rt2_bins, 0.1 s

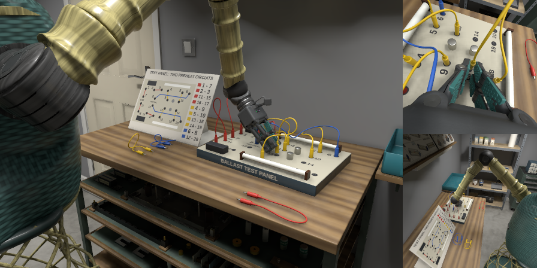R 727 -300 69, 2 -67 -74, -100 -2 0, 11. Base. Camera -119 -817 441, 67 67 -33, 70 -71 -2

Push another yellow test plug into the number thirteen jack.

0 128 128 129 139 129 128 254 128 128 128
